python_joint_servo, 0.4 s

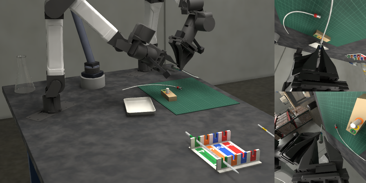R joints 46 3 132 -16 61 -90, 351 62 113, 19 88 -43, -35 -35 -87, 23. L joints 23 14 95 66 54 -78, 357 106 101, -15 -57 -81, 97 -23 -2, 8. Camera 1194 -1382 581, -54 78 -32, 82 57 -2
right.servo_j([0.801, 0.058, 2.308, -0.285, 1.071, -1.563])
right.gripper.move(0.023)
left.servo_j([0.396, 0.241, 1.650, 1.152, 0.945, -1.365])
left.gripper.move(0.008)

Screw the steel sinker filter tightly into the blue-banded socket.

right.servo_j([0.801, 0.061, 2.291, -0.267, 1.070, -1.447])
right.gripper.move(0.009)
left.servo_j([0.395, 0.241, 1.650, 1.152, 0.946, -1.365])
left.gripper.move(0.000)
